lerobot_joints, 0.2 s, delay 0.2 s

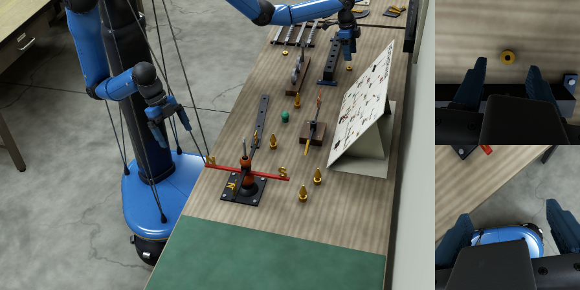R joints -7 -13 139 0 -101 7, 404 -172 164, 42 6 -91, 3 -100 -5, 94. L joints 55 36 61 6 -88 -34, 438 689 76, 16 6 -98, 35 -94 0, 52. Torso joints 667. Base. Camera 1495 -819 1214, -60 45 -66, 66 75 -9
{"right_j1.pos": -7.4, "right_j2.pos": -13.1, "right_j3.pos": 139.2, "right_j4.pos": 0.2, "right_j5.pos": -101.0, "right_j6.pos": 6.5, "right_grip.pos": 100, "left_j1.pos": 55.0, "left_j2.pos": 35.6, "left_j3.pos": 60.8, "left_j4.pos": 5.7, "left_j5.pos": -88.1, "left_j6.pos": -34.4, "left_grip.pos": 55, "t1.pos": 667.2, "forward.pos": 0.0, "left.pos": 0.0, "turn_left.pos": 0.0}

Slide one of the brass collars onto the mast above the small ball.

{"right_j1.pos": -7.4, "right_j2.pos": -13.1, "right_j3.pos": 139.2, "right_j4.pos": 0.2, "right_j5.pos": -101.0, "right_j6.pos": 6.6, "right_grip.pos": 100, "left_j1.pos": 54.7, "left_j2.pos": 36.4, "left_j3.pos": 50.7, "left_j4.pos": 5.6, "left_j5.pos": -78.5, "left_j6.pos": -35.1, "left_grip.pos": 47, "t1.pos": 667.2, "forward.pos": 0.1, "left.pos": -0.1, "turn_left.pos": 0.0}
